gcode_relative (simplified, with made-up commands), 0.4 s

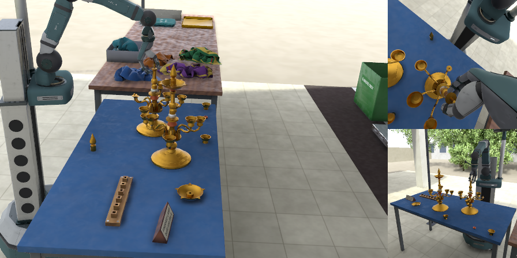R 540 -89 318, 56 -22 -80, -74 29 -60, 28, tips 16 25 124, 21 67 125, 4 70 125. Base. Camera 260 -2044 931, 22 88 -42, 97 -22 4

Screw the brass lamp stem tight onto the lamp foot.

G91 G1 X-0.6 Y0.1 Z-0.1 A-0.1 B0.0 C-11.8 S8.9
M100 (thumb) -0.3 3.1 -0.6
M100 (index) 0.2 -6.0 -1.3
M100 (middle) 0.0 -3.7 -0.7
